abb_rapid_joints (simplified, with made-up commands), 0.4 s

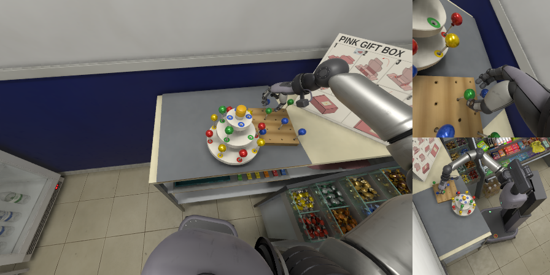R joints 108 55 76 85 -65 -58 -26, 566 -171 113, 0 0 -100, 63 78 0, 34, tips 12 16 104, 20 62 105, 5 63 105, -8 34 55. Torso joints 711. Base. Head 9 56. Camera 121 9 511, 55 9 -83, 16 -99 0
MoveAbsJ [108.4,54.8,76.0,85.5,-64.7,-58.0,-25.9], v10, fine, tool0;
g_MoveTo 33.9;
Set_thumb [12.5,16.2,104.2];
Set_index [20.4,62.4,105.1];
Set_middle [4.8,62.9,105.4];
Set_ring [-8.3,33.6,55.0];
Set_torso [710.8];
Set_base [0.0,0.0,0.0];
Set_head [9.2,56.3];

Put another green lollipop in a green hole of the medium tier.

MoveAbsJ [108.9,55.5,74.0,89.1,-69.7,-54.8,-23.6], v40, fine, tool0;
g_MoveTo 34.0;
Set_thumb [12.6,16.0,104.2];
Set_index [20.3,62.5,105.0];
Set_middle [4.8,63.0,105.4];
Set_ring [-8.8,33.3,54.6];
Set_base [0.0,-0.1,0.0];
